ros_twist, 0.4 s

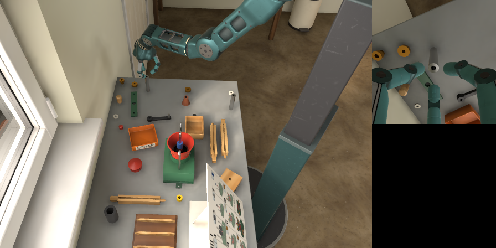R 592 11 121, 0 0 -100, -96 26 0, 33, tips 0 -25 152, 21 12 152, -22 13 152. Base. Camera -158 759 1042, 36 -52 -78, -80 -60 3

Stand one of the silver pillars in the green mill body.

twist: {linear: {x: 0.002, y: 0.000, z: -0.061}, angular: {x: -0.02, y: 0.01, z: 0.00}}
gripper: {position: 0.033}
thumb: {thumb_x: 0.000, thumb_y: 0.000, thumb_z: 0.000}
index: {index_x: 0.000, index_y: 0.000, index_z: 0.000}
middle: {middle_x: 0.000, middle_y: 0.000, middle_z: 0.000}
cmd_vel: {linear: {x: 0.000, y: 0.000}, angular: {z: 0.000}}
